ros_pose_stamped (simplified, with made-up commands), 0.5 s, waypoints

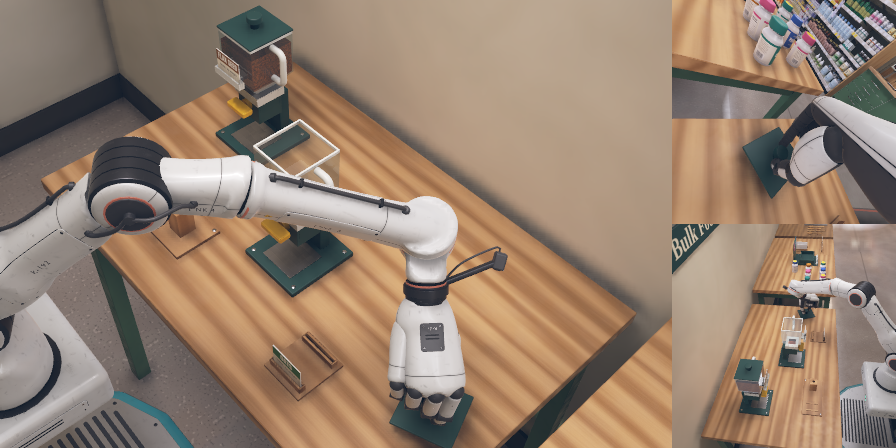R 541 -495 51, 1 0 -100, -62 -79 0, 11, tips 21 43 176, 22 88 178, 10 62 91, -14 58 81, -31 59 73. Base. Camera 14 -847 1169, 44 49 -75, 76 -65 1
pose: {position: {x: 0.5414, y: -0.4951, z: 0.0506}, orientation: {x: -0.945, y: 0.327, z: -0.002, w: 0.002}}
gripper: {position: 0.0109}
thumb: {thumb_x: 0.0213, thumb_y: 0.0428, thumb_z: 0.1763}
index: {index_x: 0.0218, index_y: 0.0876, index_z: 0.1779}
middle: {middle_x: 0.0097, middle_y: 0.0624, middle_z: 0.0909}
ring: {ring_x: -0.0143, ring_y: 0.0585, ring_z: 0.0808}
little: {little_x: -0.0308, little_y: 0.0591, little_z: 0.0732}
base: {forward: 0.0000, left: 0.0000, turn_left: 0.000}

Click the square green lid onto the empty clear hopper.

pose: {position: {x: 0.5503, y: -0.4235, z: 0.1506}, orientation: {x: -0.976, y: 0.216, z: -0.002, w: 0.008}}
gripper: {position: 0.0000}
thumb: {thumb_x: 0.0225, thumb_y: 0.0582, thumb_z: 0.1716}
index: {index_x: 0.0242, index_y: 0.0727, index_z: 0.1738}
middle: {middle_x: 0.0087, middle_y: 0.0644, middle_z: 0.0889}
ring: {ring_x: -0.0148, ring_y: 0.0598, ring_z: 0.0806}
little: {little_x: -0.0302, little_y: 0.0589, little_z: 0.0731}
base: {forward: 0.0002, left: -0.0004, turn_left: 0.000}
